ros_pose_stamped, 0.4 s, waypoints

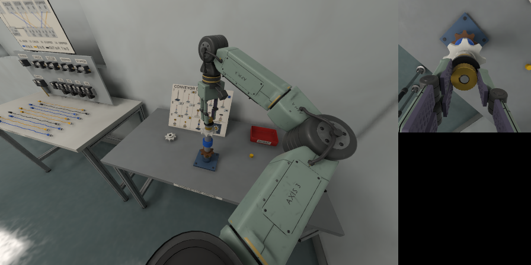R 708 -82 293, 1 0 -100, 42 -91 0, 30. Base. Camera 241 -6 604, 76 -5 -65, -7 -100 0
pose: {position: {x: 0.7083, y: -0.0825, z: 0.2930}, orientation: {x: 0.977, y: 0.213, z: 0.003, w: 0.000}}
gripper: {position: 0.0301}
base: {forward: 0.0000, left: 0.0000, turn_left: 0.000}

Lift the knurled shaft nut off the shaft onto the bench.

pose: {position: {x: 0.7062, y: -0.0834, z: 0.3167}, orientation: {x: 0.978, y: 0.211, z: 0.003, w: 0.000}}
gripper: {position: 0.0203}
base: {forward: 0.0001, left: -0.0001, turn_left: 0.000}
